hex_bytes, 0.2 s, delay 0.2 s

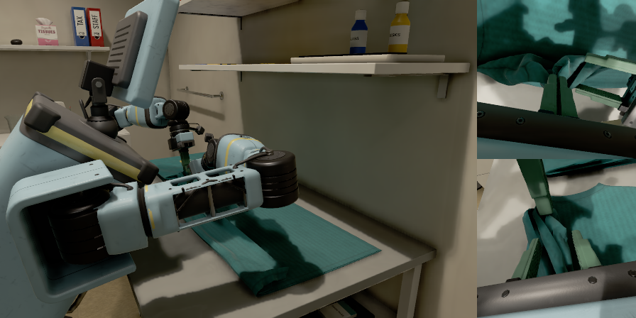R -138 357 1033, -44 61 66, 83 0 56, 46. L -176 342 1080, 18 94 -29, 47 -34 -82, 2. Base. Camera 1236, 0 27 96, 100 0 0

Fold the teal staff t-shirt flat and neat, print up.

80680685D800800800942800800800800800800FFF800800800
